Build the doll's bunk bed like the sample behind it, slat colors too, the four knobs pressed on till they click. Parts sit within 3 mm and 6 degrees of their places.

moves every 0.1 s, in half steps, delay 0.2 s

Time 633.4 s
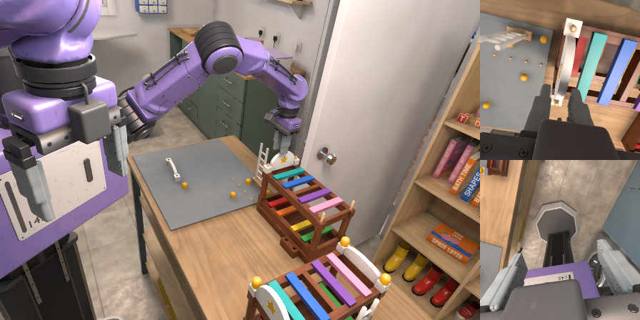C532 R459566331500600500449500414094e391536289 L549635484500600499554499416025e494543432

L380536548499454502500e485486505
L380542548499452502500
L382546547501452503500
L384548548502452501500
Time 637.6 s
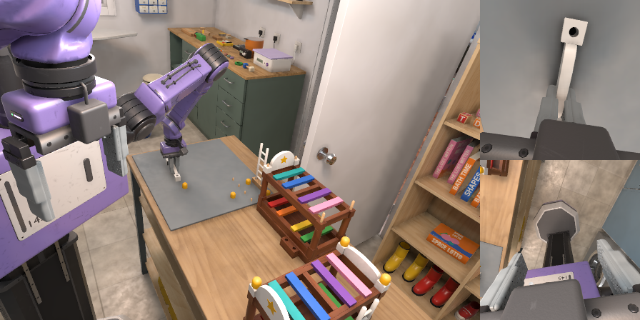C532 R459566331500600500450500414094e391536289 L453692523500600500591499542011e487569490

L532414477500520500500
L550402462499526502500
L570402448499530502500
L579410440499530502500
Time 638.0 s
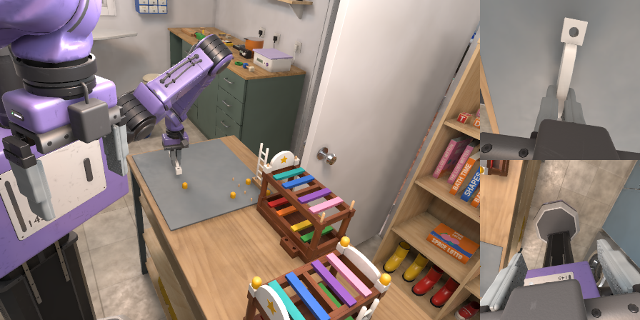C532 R459566331500600500450500414094e391536289 L456681521501600501594499535011e489561483

L588420433498530499500
L591428430498530499500e512452368
L595434428498530499500e504462366
L596438426498530499500e497470366
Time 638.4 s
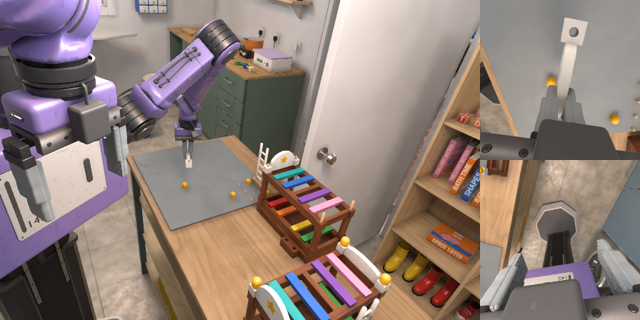C532 R459566331500600500449500414094e391536289 L470665510500600501599500517011e493548462

L598442423498530499500
L597444420498530499500
L598448418500530500500
L598450418498530499500e468492396
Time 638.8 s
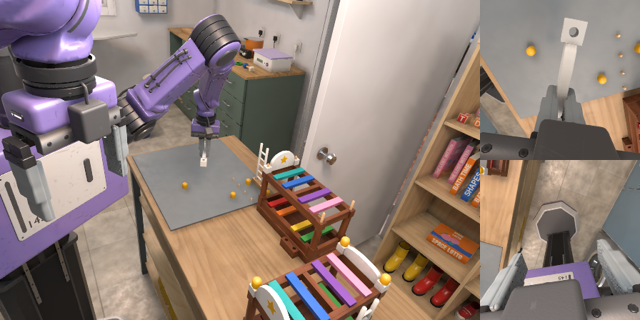C532 R459566331500600500450500414094e391536289 L487654497500600501600500499011e492542438

L599452417498530499500
L599452417498530499500
L599454414498530499500
L598456411498530499500e465504440
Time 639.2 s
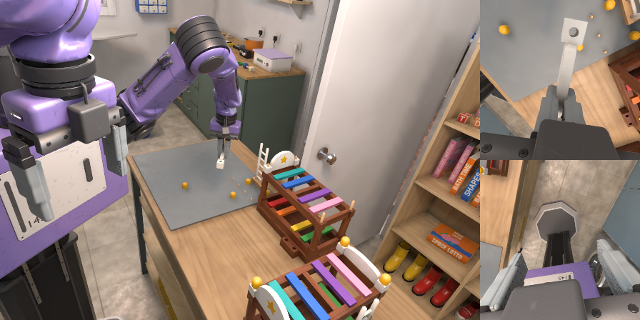C532 R459566331500600500449500414094e391536289 L504645482500600501598500480011e487540419

L595458407498530499500e470508448
L595460407498530499500e477508456
L596460406498530499500e480504470
L596462406498530499500e483494493
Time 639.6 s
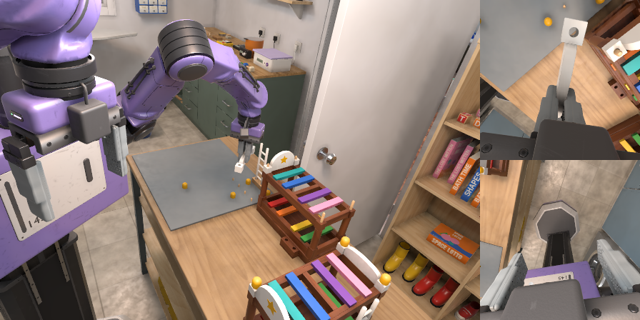C532 R459566331500600500450500414094e391536289 L521637467500600501593500463011e480541407

L596464406498530499500e491492504
L598466407498530499500e498488520
L599468409498530499500e515498518
L604472412498530499500
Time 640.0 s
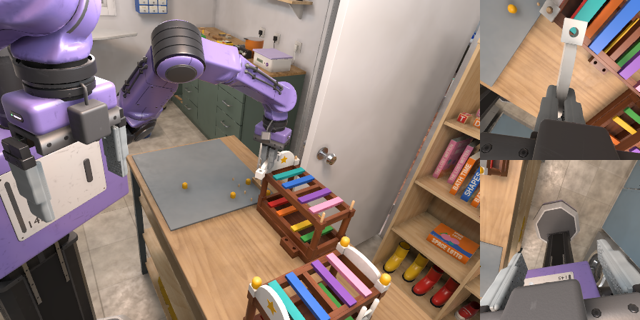C532 R459566331500600500450500414094e391536289 L538631450500600501584500446011e477540404

L612478419498530499500
L617486427498530499500
L623496440498530499500
L625508452499530497500e581566531
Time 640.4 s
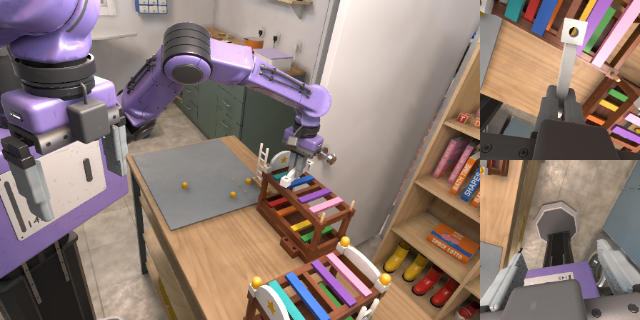C532 R459566331500600500449500414094e391536289 L556626435500600500573501432011e481542406

L622530465499530497500
L611550476499528497500
L579560488498522499500
L544556496499516497500
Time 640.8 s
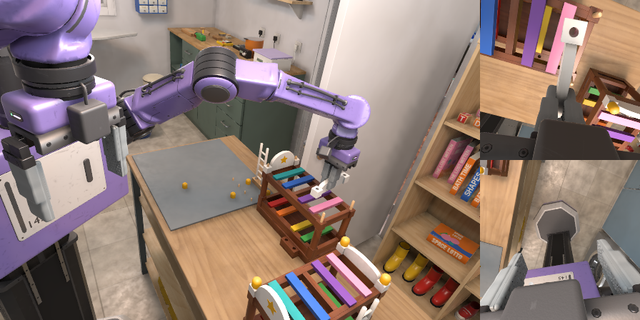C532 R459566331500600500450500414094e391536289 L577629426499600501559501419011e495552412

L516536500499510497500
L503516499
hold
hold
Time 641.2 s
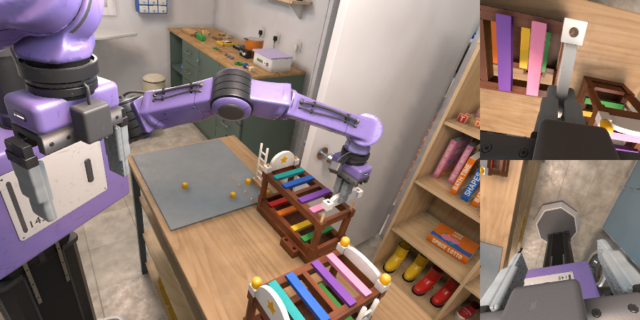C532 R459566331500600500450500414094e391536289 L585638425500600500551500414011e504563416

hold
hold
hold
L499506502
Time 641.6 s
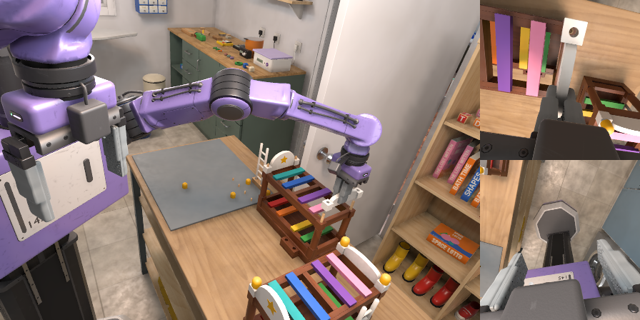C532 R459566331500600500450500414094e391536289 L585638425500600500551500414011e504564416

L497514501
L500520500
L500520500
L500518500499500502500
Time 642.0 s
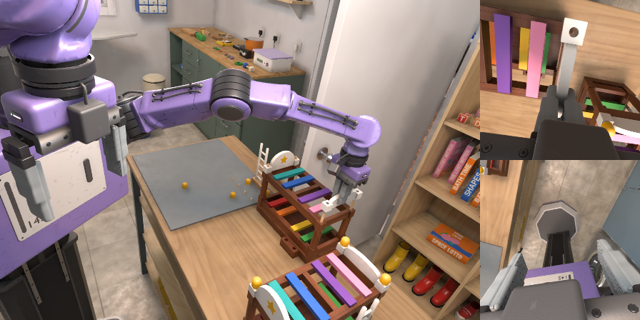C532 R459566331500600500450500414094e391536289 L585639425500600500551500414011e504564416

L500516500
L500518500
L500524500
L500534500
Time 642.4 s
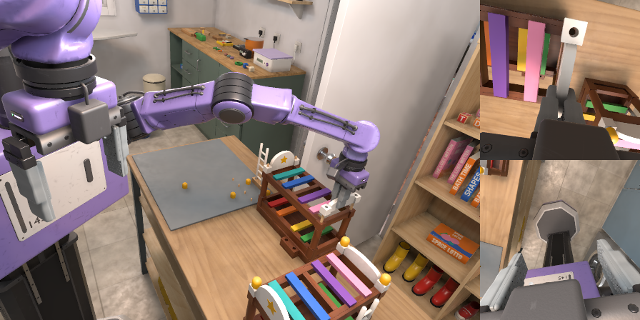C532 R459566331500600500450500414094e391536289 L585642425499600500551500414011e505566416

L500538500
L500532500
L500522500
L500510500
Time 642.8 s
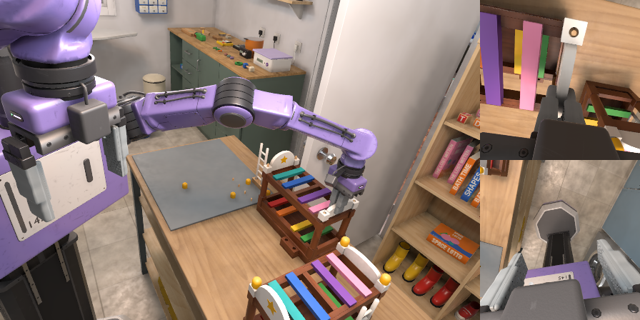C532 R459566331500600500450500414094e391536289 L585648425499600500551500414011e506568416

hold
L497502501500500500500
hold
hold
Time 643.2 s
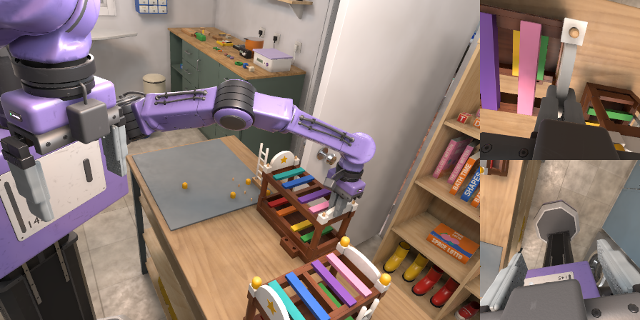C532 R459566331500600500450500414094e391536289 L585650425500600500551500414011e506569416

hold
L500502500500500500514
hold
hold
hold
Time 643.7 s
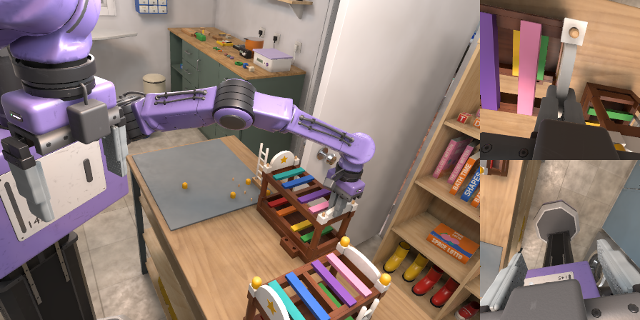C532 R459566331500600500449500414094e391536289 L585650425500600500551500414019e506569416

L500496500
L500490500
L500482500
L500466500e497488498
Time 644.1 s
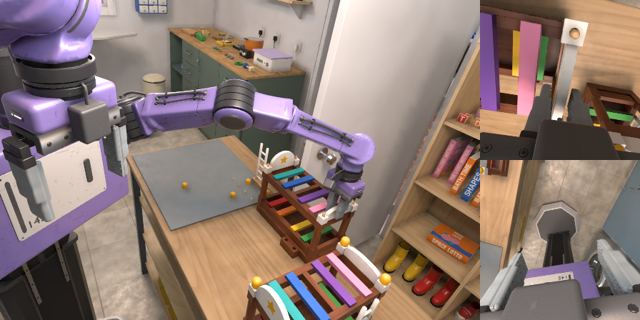C532 R459566331500600500450500414094e391536289 L585650425500600500551500414025e506569416

L495454501e492480493
L472452512
L442460524501500498500
L411472538503500495500
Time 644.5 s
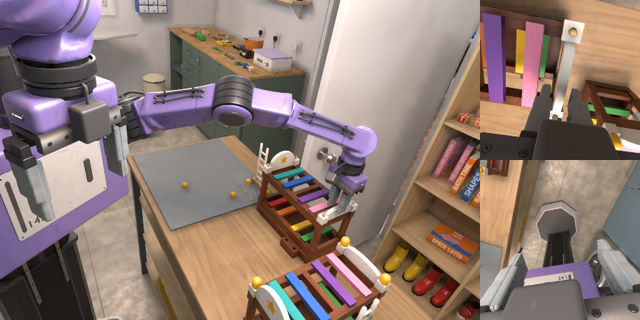C532 R459566331500600500449500414094e391536289 L585644425500600500551500414025e505567416

L391482548504500493515
L382488556506500494500e425426466
L381494561505500496500e430438473
L386496568505500496500e436446483
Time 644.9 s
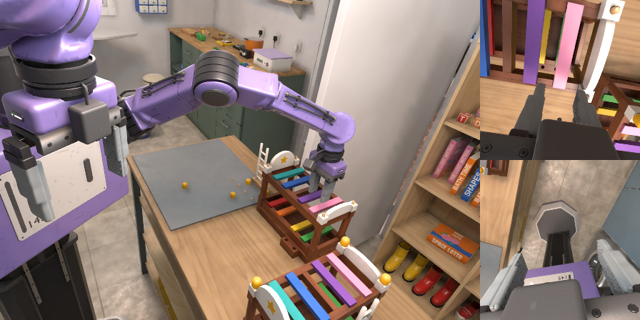C532 R459566331500600500449500414094e391536289 L570640432504600501551499414040e495554410

L391498573e444452497
L396500583505500496500e454458508
L403502592505500496500e464462518
L416502601505500496500e477466531
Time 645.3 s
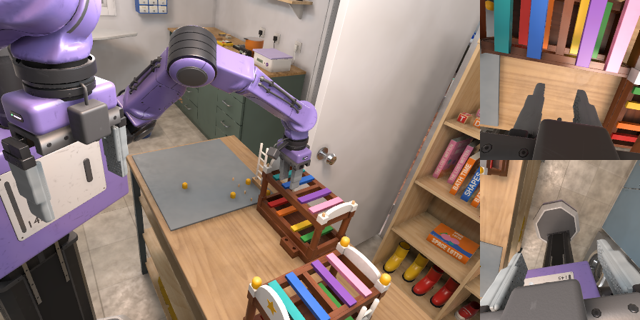C532 R459566331500600500450500414094e391536289 L550639444507600503551500414040e483543407

L427506610503500495500e492472546
L440510615503500495500
L450518621503500495500
L464526625505498496500
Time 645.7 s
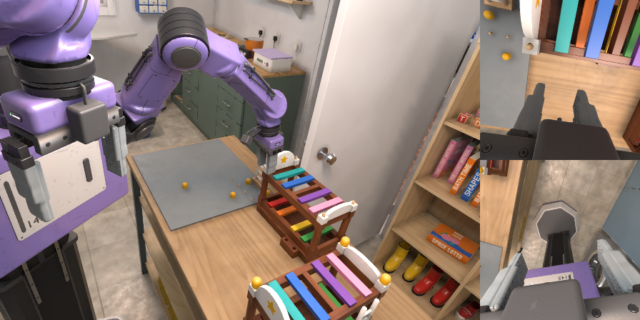C532 R459566331500600500449500414094e391536289 L535639462511599506551499414040e478536412

L475536627506500494500
L483546624506500494500
L490556621506500494500
L494570614506498494500e541534609
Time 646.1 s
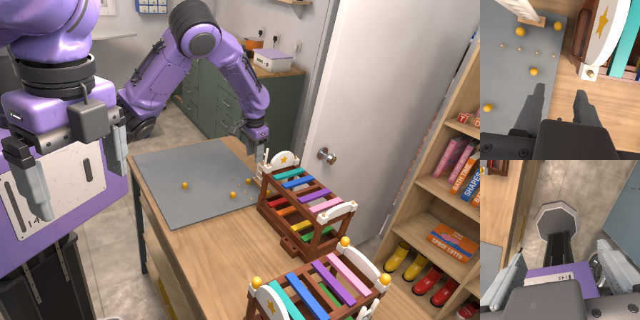C532 R459566331500600500449500414094e391536289 L529644484514599507551499414040e482534427

L497584605506500494500e539544613
L500598588506500494500e533554614
L502610573506500494500e525560616
L504618553505498491500e516568611
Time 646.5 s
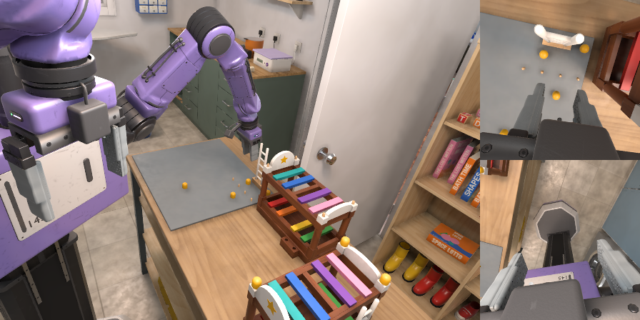C532 R459566331500600500449500414094e391536289 L527657504517598510551500414040e489539447

L503618539505498491500e508570606
L501598522e499560585
L503572511505500496500
L502538504
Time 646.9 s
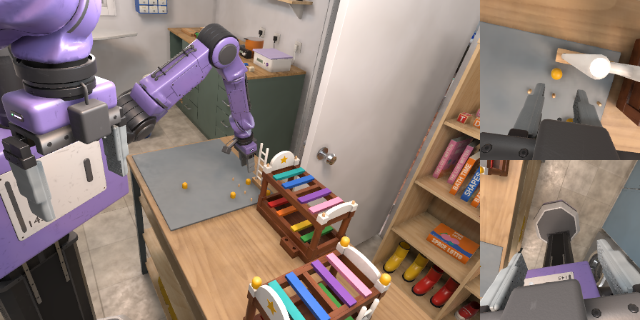C532 R459566331500600500450500414094e391536289 L528677513521597512551499414040e493551467

L502516501
hold
hold
hold
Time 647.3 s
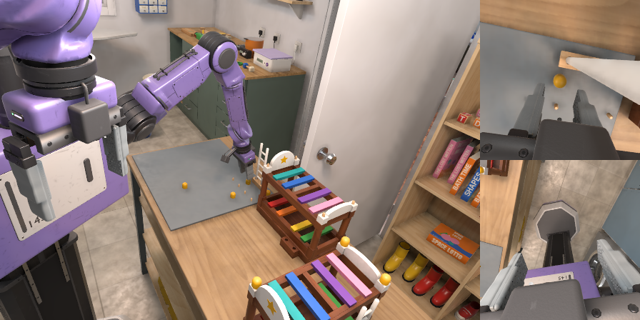C532 R459566331500600500450500414094e391536289 L528684514522597513551500414040e492557475

L507510504
L514520508
L516536509
L511544509
L506546506
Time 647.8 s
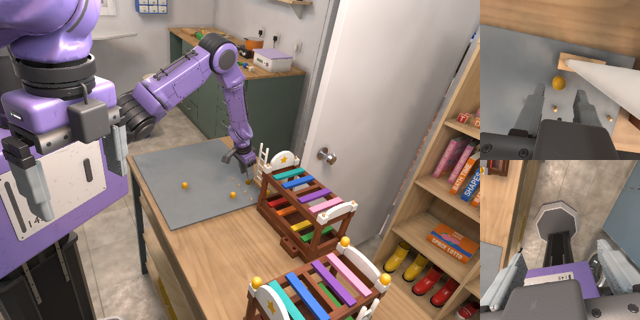C532 R459566331500600500450500414094e391536289 L529686514522597514551500414040e493558476

L501538503
L500524500
hold
hold
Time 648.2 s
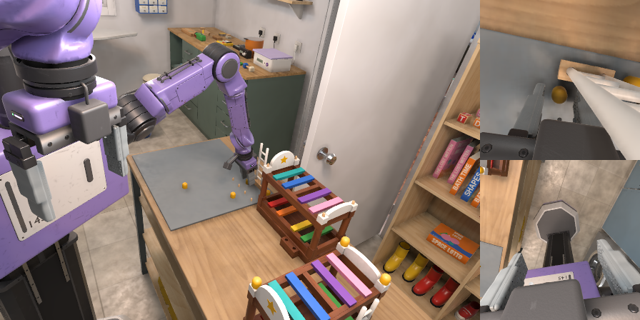C532 R459566331500600500450500414094e391536289 L530694515522597513551500414040e494565479

L498500499500500500471
hold
hold
hold
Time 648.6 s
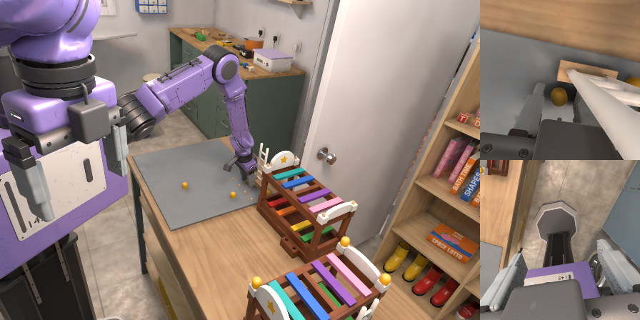C532 R459566331500600500449500414094e391536289 L531695515522597514551500414028e494566480

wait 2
L500492500
L499482497
L498458487
L495436472501500498500
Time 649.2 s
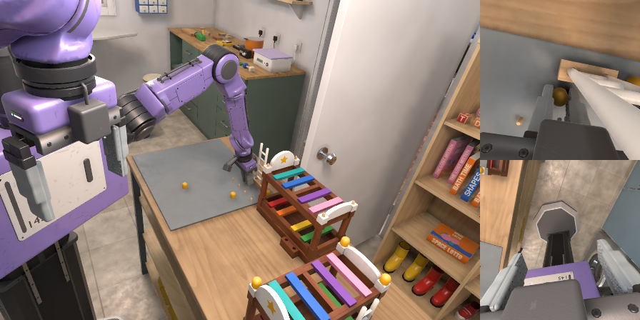C532 R459566331500600500450500414094e391536289 L530694515522597514551500414020e494566480

L488414449
L483400430501500498500
L482396416501500498500
L483396409
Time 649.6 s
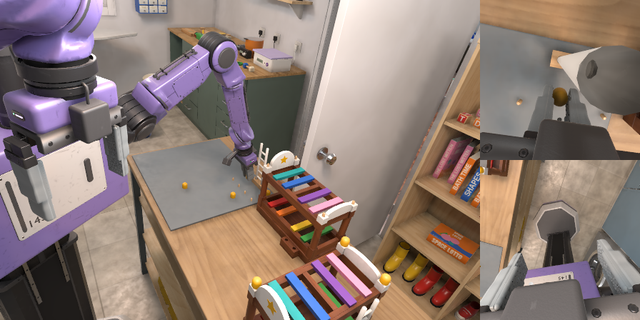C532 R459566331500600500450500414094e391536289 L529683510523596514551500414020e492557475

L487398407
L491400404e473432348
L499402402500498500500e470448332
L508406398
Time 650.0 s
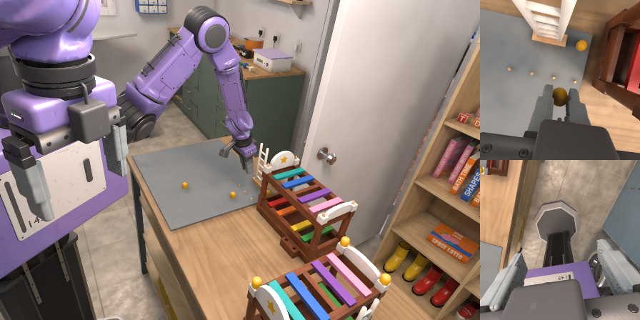C532 R459566331500600500449500414094e391536289 L526664494524596515551500414020e486540459

L526412399
L547422403
L576440412
L601460422499502502500
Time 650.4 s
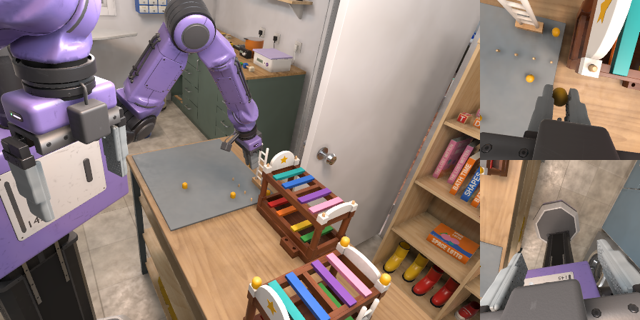C532 R459566330500600500449500414094e391536289 L528647476525596516552500415020e479532429

L617476429e533548438
L625486436
L625488436500500500500
L625490436500500500500
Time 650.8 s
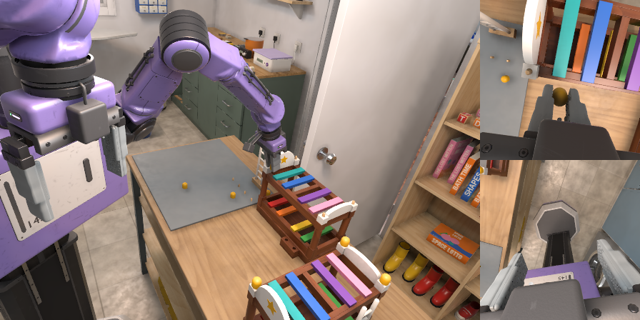C532 R459566331500600500449500414094e391536289 L546640463524596515552501415020e479537412

L623490435
L623492435e553560496
L622494437498502499500e557564505
L624498438497502501500e563570516
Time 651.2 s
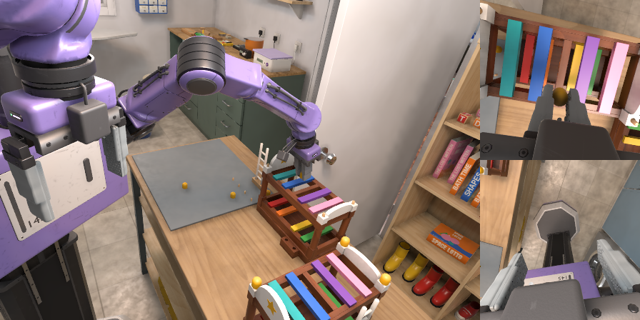C532 R459566331500600500449500414094e391536289 L568638451523596516552501415020e488547407

L626504442e569576533
L623510447e571586546
L602514460497500498500e560584549
L574514471
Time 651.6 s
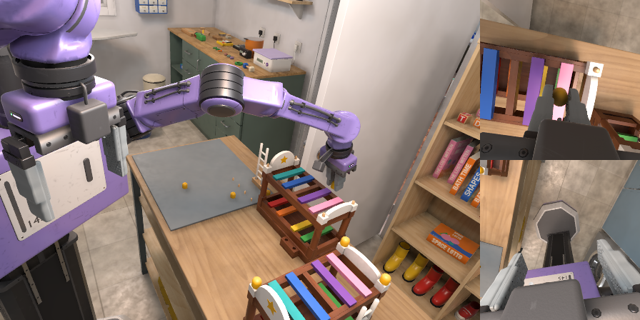C532 R459566331500600500449500414094e391536289 L590638440522597515552502414020e498559409

L540510486
hold
hold
hold
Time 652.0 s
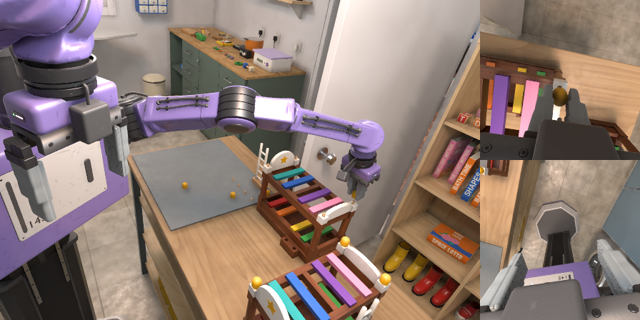C532 R459566331500600500450500414094e391536289 L602640435522597513552500414020e507572417

hold
L503508499
L503518499
L500522500
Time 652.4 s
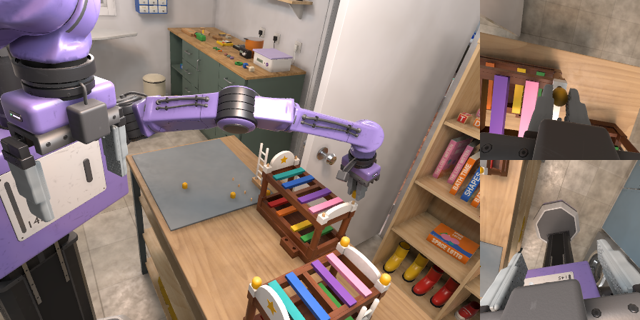C532 R459566331500600500450500414094e391536289 L602640435523597513552500414020e508572417

L500520500
L498518499500502500500
L500518500
L500520500
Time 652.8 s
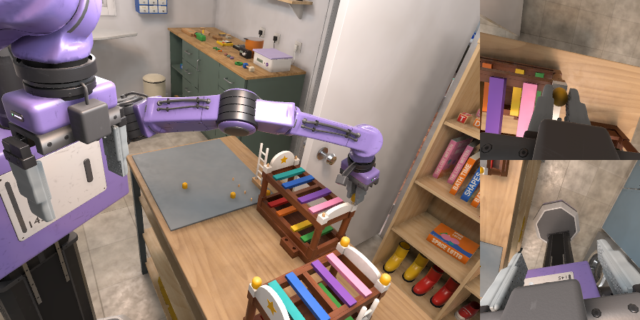C532 R459566331500600500450500414094e391536289 L602644435523597513552500414020e508574417

L500522500
L500522500
L498522499
L500524500
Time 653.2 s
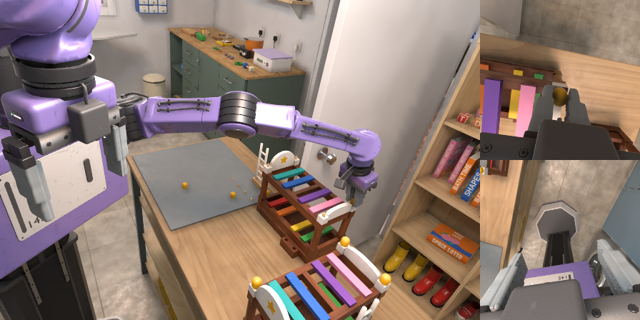C532 R459566331500600500450500414094e391536289 L602647435523596513551500414020e508575417

L502522501
L503514502
L503504502
L502496501
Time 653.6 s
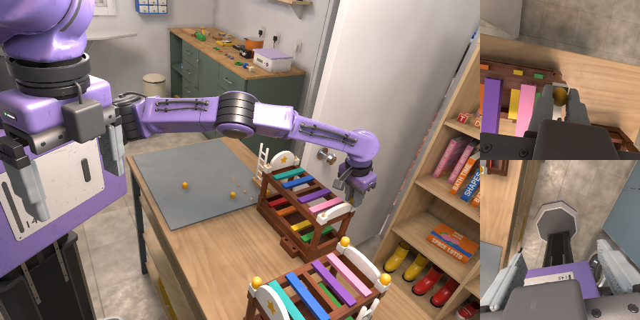C532 R458566330500600500450500414094e391536289 L602647435524596514551500414020e508576417

L502490501
L500488500
hold
hold
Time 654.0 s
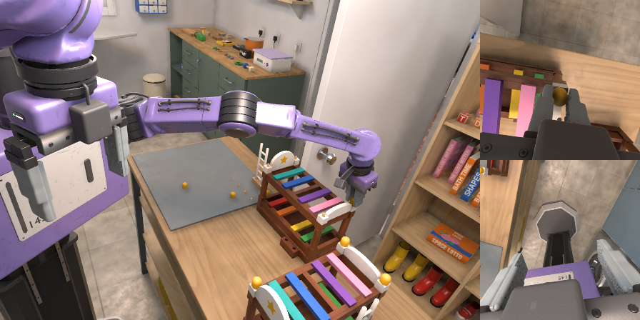C532 R459566331500600500450500414094e391536289 L602646435522597513551500414020e508575417

hold
hold
L501504498
L500508500
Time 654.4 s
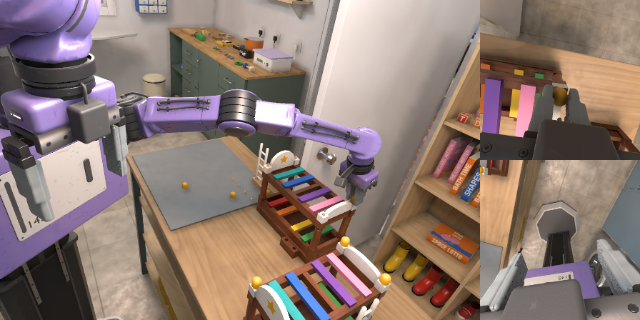C532 R459566331500600500449500414094e391536289 L602645435523597513551500414020e508575417

L498508499
L498502499500500500511
hold
hold
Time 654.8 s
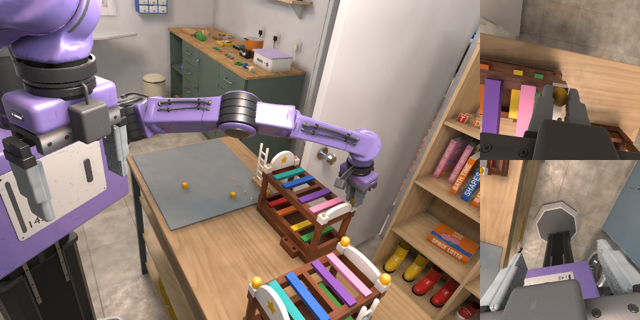C532 R459566331500600500450500414094e391536289 L602647435523597513551500414020e508575417

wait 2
L499494502
L499486502
L500468500
L496456500
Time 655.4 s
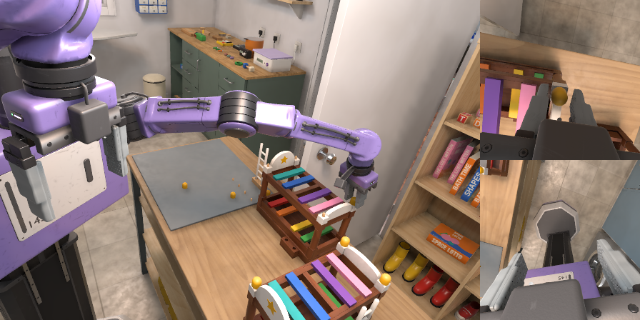C532 R459566331500600500450500414094e391536289 L602646435522597513551500414031e508575417

L475454499499500502500
L448462498498500503500
L412482495497500505500e449428445
L386502496496500507509
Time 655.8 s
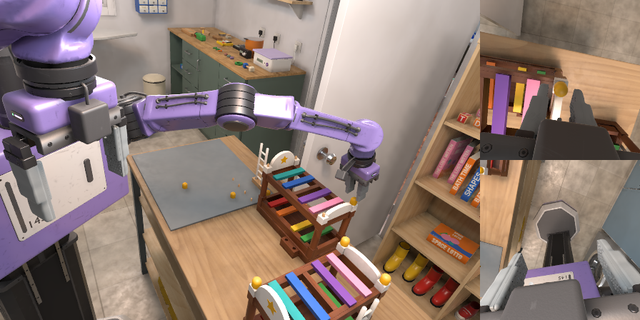C532 R459566331500600500450500414094e391536289 L600639435522597513551500414031e507571417

L372520502498500508500
L368530504498500508500
L371538511498500508500
L373542516495498509500e448458474
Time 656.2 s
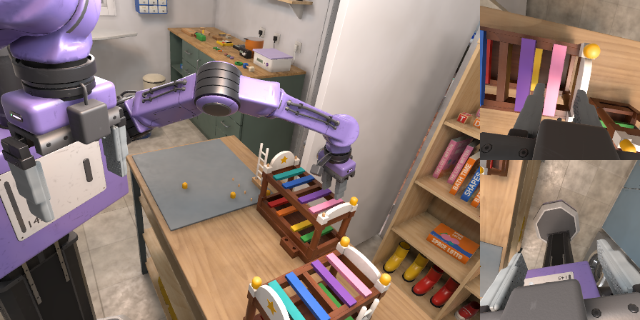C532 R459566330500600500449500414094e391536289 L581639435519598511551500414040e497558407

L377546525495500509500e457466487
L379548534495500509500e467470497
L383550546498500508500
L390552554498500508500
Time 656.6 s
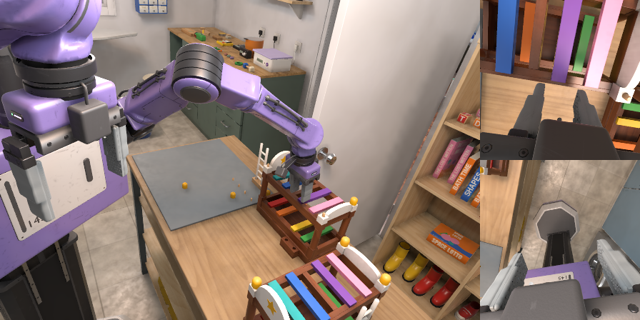C532 R459566331500600500450500414094e391536289 L559647438515599508551499414040e487549402

L399552566496500507500
L407554576495500509500e521482559
L414554584495500509500e532490569
L422554591498500508500
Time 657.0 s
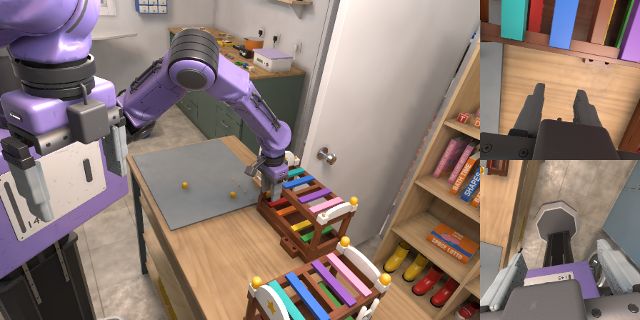C532 R459566330500600500450500414094e391536289 L539656448511599506551499414040e484544407

L429554595496500507500
L433556600496498507500
L438558603496498507500
L444560604498500508500e540534606
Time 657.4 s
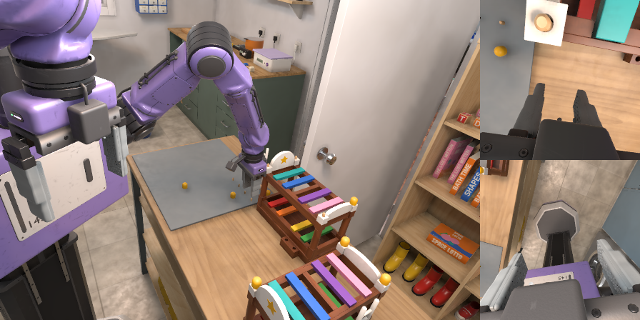C532 R459566331500600500450500414094e391536289 L526666464507600503551499414040e490543421

L451564601499500506500e537544603
L456568592499500506500
L467564569
L478552543498500503500
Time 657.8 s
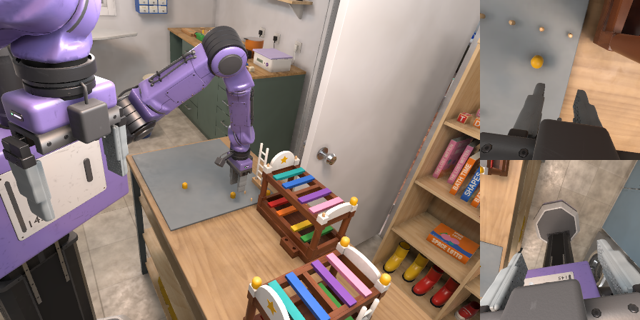C532 R459566331500600500450500414094e391536289 L516677482502600501551499414040e498548441

L492530518
L497512505
hold
hold
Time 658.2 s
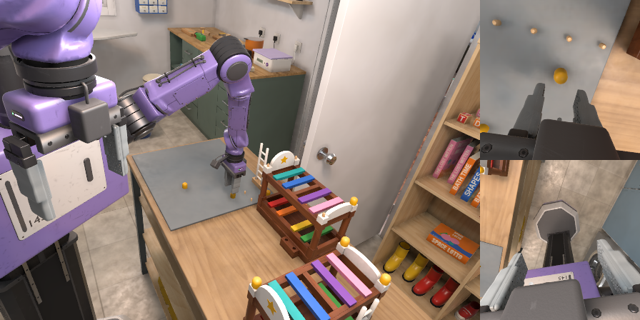C532 R459566331500600500450500414094e391536289 L512685490500600499551499414040e501555454

hold
L507510504
L514520508
L516536509
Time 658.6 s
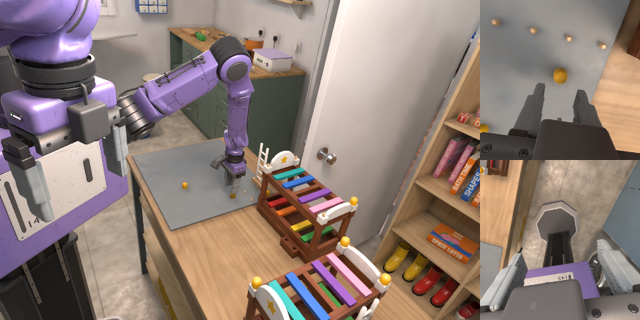C532 R459566331500600500449500414094e391536289 L512685490500600500551500414040e501555454

L512544507
L506546506
L502538504
L500524500
